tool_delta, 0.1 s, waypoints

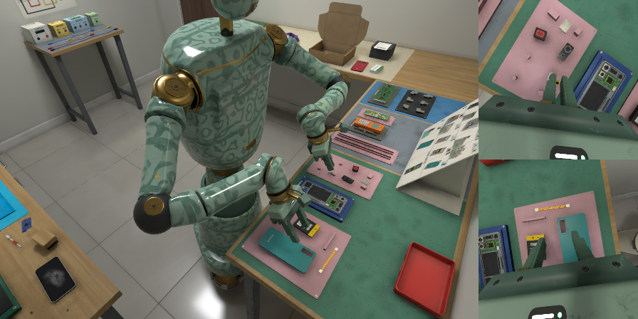R 139 674 437, 41 87 -29, -58 0 -81, 50. L 297 698 719, 43 89 -14, -31 1 -95, 10. Base. Camera 752, -3 67 74, 100 4 0

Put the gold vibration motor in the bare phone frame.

R500500500500499500500 L522591513491500516499 B500500500
